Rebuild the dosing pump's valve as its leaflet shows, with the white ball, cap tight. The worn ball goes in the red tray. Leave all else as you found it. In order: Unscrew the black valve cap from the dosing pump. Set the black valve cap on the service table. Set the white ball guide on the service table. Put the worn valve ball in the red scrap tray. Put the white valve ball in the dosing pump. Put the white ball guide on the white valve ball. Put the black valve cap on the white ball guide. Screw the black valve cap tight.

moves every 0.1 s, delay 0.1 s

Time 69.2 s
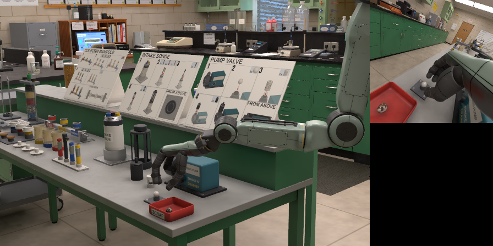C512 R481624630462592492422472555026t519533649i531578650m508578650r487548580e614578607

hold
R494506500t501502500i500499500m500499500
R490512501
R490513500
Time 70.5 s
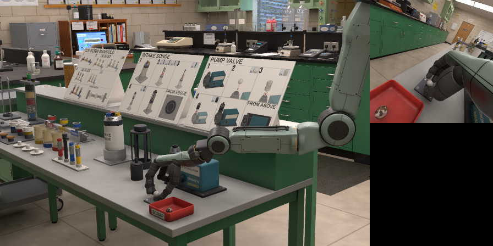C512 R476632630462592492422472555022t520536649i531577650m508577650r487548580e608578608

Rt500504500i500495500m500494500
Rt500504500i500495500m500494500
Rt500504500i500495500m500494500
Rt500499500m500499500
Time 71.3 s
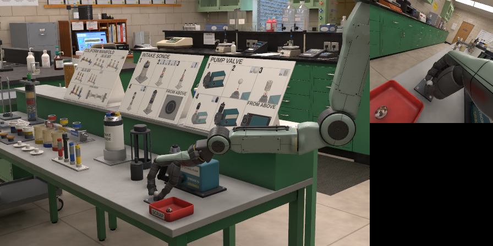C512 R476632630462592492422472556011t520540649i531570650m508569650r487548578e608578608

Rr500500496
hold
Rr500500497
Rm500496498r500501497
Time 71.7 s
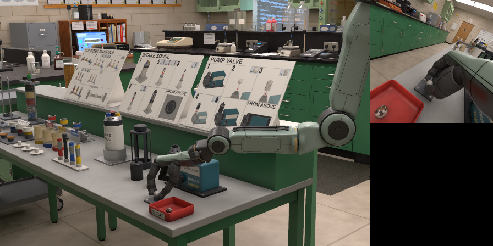C512 R476632630462592492422472556011t520540649i531570650m508570650r487548573e608578608

R500498500
R500488500t501507498r500501497
R500476500
R500466500r500501497
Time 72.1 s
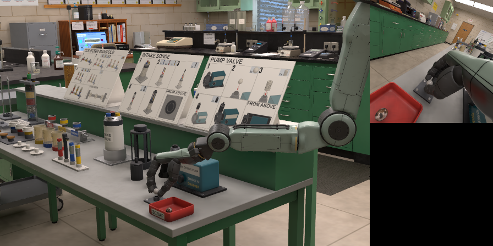C512 R476627630461592492422472556011t520540649i531570650m508569650r487549570e609578607

R500461500t500508498
R500459500t500509498i499496499r500501498
R501460503t501510497m500495498r500502499
R503464513499504500500
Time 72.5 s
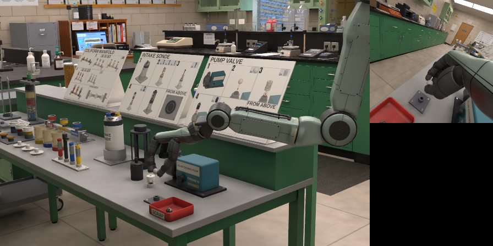C512 R476609630461592492422472556011t520540649i531570650m508569650r487551568e609578608

R507471525498509500500i499495498
R510480536497513499500t500509497
R512488544497515499500
R513492546497516500500
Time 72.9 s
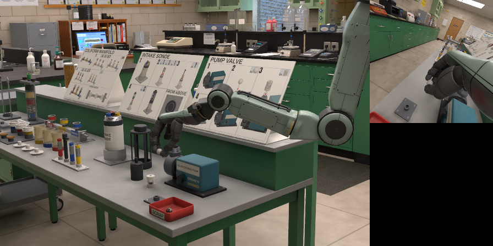C512 R481599645461592495433475570010t520540648i530570650m508569650r487552567e607577610

R513492546497517500500
R513492547498517500500
R513492547498517500500
R513494546498517499500
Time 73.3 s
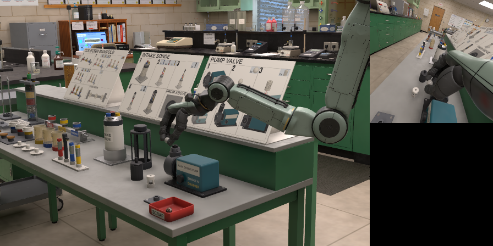C512 R486596663460591500450478584010t520540648i530570650m508569650r487552567e605577612

R512496544498515499500
R509507532499510500500
R506518518500505500500
R503518508
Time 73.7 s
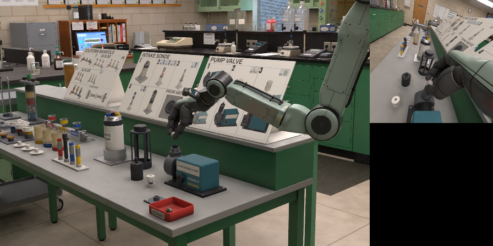C512 R490599680460592504467481592010t520540648i530570650m508569650r487552567e602576616

R501513503500501500500
R500510501
R500509500
R500505500501500500500
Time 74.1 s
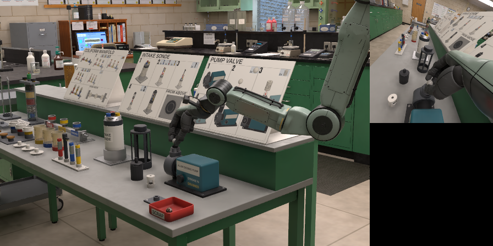C512 R491604681460592505468481593010t520540648i530570650m508569650r487552567e603576616

hold
hold
hold
Rt500505499i500498500m500498499
Rt500499500i500499500m500499500
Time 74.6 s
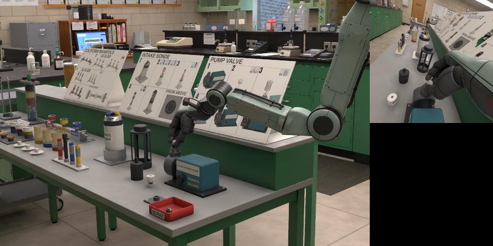C512 R491604681460592505468481593010t520540648i530570650m508569650r487552567e603576616

Ri500501500m500501500
hold
Rt500500499i500502500m500502500
Rt500499500
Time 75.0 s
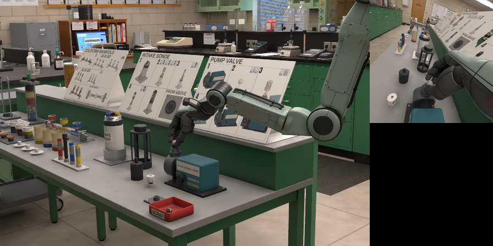C512 R491604681460592505468481593014t520538648i531571650m508571650r487552567e603576616

Rt500497500i500503500m500503500
Rt500498500
Rt500499500m500503500r500499503
Rt500501500i500501500m500503500r500498506
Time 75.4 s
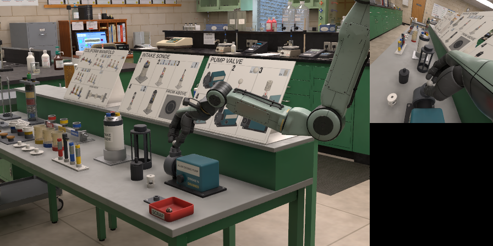C512 R491604681460592505468481593019t520536648i531574650m508573650r487552567e603576616

R500493500i500501500r500499506
R500480500i500501500r500499507
R497475498500497498500r500499506
R491480495501491495500r500498505
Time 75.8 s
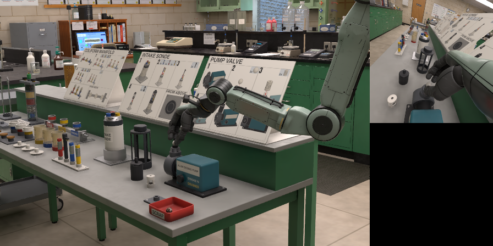C512 R491599681461592505467481592020t520537648i531575650m509576650r487550575e601575616

R487489493502487493500t500496500i500504500m500503500r500499503
R485497491502484492500t500492500i500508500m500507500
R484502490502483492500t500489500i500510500m500510500
R484503490502483492500i500508500
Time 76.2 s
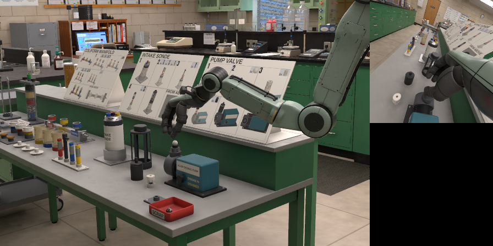C512 R485595677470596501446483583030t520532648i531580650m509581650r487549579e595573620

R484503490502483492500
R484502490502483492500
R484503490502483492500
R484503490502483492500
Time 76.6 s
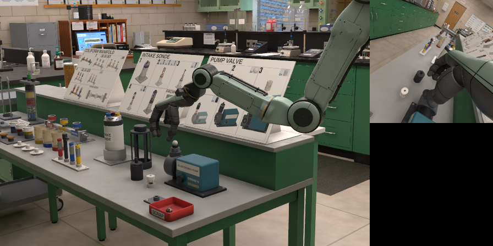C512 R478597673484599498425489565042t520526648i531587650m509586650r487549579e587569623

R484503489502483492500
R484505489502484492500
R486512490502486494500
R489522492501490496500
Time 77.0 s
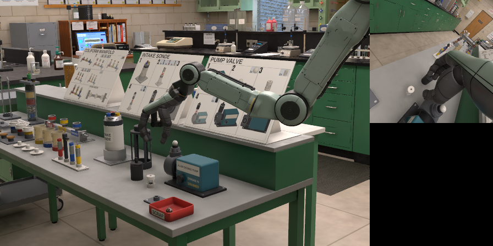C512 R473598669495600499411496546042t520526648i531587650m509587650r487549579e580566626

R492531494501494497500
R495534497
R497532498
R499528499500500501500
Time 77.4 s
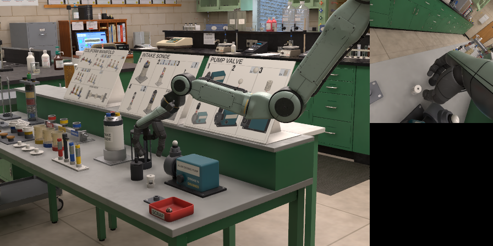C512 R469613666501600500407501536042t520526648i531587650m509587650r487549579e577564626

R499519499
R500508500
R500501500
hold
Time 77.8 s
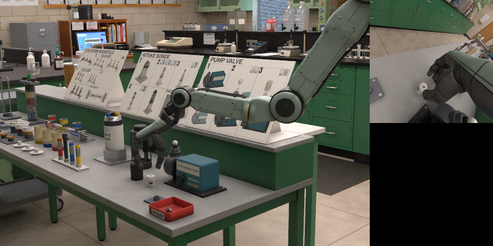C512 R468619666500600500407500536042t520526648i531587650m509587650r487549579e577564625

hold
R500509500t500503500i500497500m500497500
R501517500i500499500m500498499
R501518499t500507500i500497500m499496499r500500498
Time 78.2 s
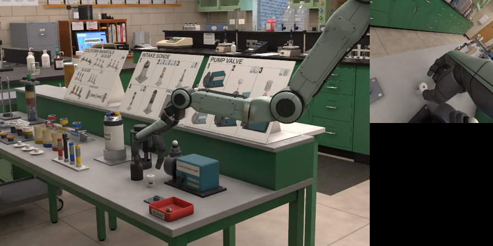C512 R468621665500600500407500536041t520526648i531586650m509586650r487549579e577564625

R500515500t500501500m500499500r500500501
R500514500t500501500m500499500r500500501
R500513500t500498500
R500508500
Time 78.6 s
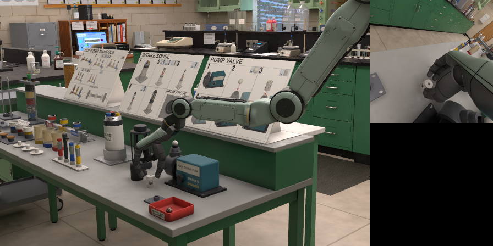C512 R468628665500600500407500536035t520530648i531583650m508583650r487549580e577564625

R500502500
hold
Rt500501500i500499500m500499500
Rt500504500i500495500m500496500
Rt500508500i500492500m500492500
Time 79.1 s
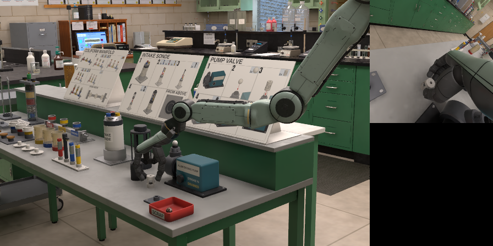C512 R469630665500600500407500536034t520529648i531583650m508583649r487549580e577564625

Rt500510500i500490500m500490500
Rt500501500i500499500m500499500r500500499
Rt500505499i499498499m500499499r500500497
Rt501510497i499497498m500497498r500500496
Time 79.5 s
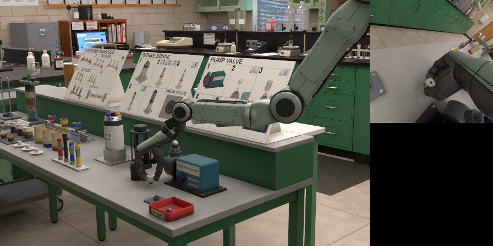C512 R468630665500600500407500536023t520535649i531576650m508577650r487549580e577564625

Rt501511497i499495498
Rt501509498m500495499r500500497
Rt500506499i500496499m499496499r500500497
Rr500500497
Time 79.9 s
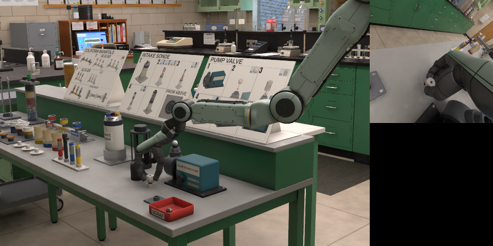C512 R469630665500600500407500536020t520537648i531576649m508576649r487549575e577564625

Rr500500497
Rm500496499r500501497
R500498500
R500487500t500507498r500501497
